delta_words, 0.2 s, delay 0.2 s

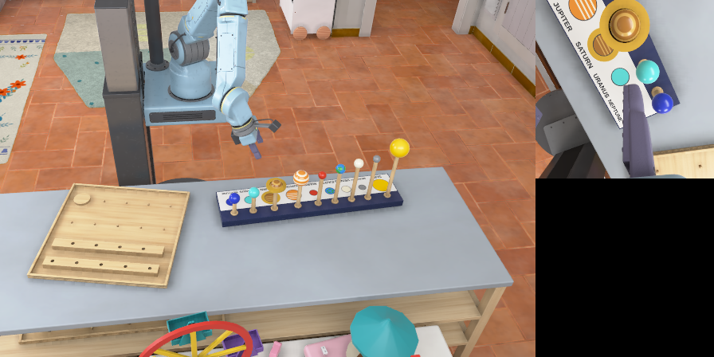R 18 965 1234, 42 91 -5, -6 -3 -100, 71. Camera 1199, 3 65 76, 100 -5 0

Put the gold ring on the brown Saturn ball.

R left 30 up 18 away 23 tipaway 0
